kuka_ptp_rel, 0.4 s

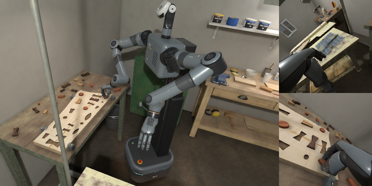R joints 54 47 -102 118 25 -95 148, 430 -139 886, 0 -1 -100, 67 -75 1, 11, tips 17 34 123, 25 62 125, 6 61 124, -13 42 56. L joints 62 120 -103 134 -147 52 -67, 322 456 984, 0 0 -100, -60 -80 0, 96, tips 17 13 122, 29 -106 123, 6 -107 125, -18 -107 121. Torso joints 796. Base. Camera 645 1065 1725, -33 -77 -54, -94 33 11

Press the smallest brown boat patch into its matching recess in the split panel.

R: PTP_REL {A1 -0.09, A2 -0.25, A3 -0.01, A4 -0.29, A5 -0.04, A6 0.03, A7 0.02}
R: GRIP(8.7)
R: SET_thumb({thumb_x -1.6, thumb_y -11.9, thumb_z 3.4})
R: SET_index({index_x 1.0, index_y 6.3, index_z 2.0})
R: SET_middle({middle_x 0.0, middle_y 4.6, middle_z 1.8})
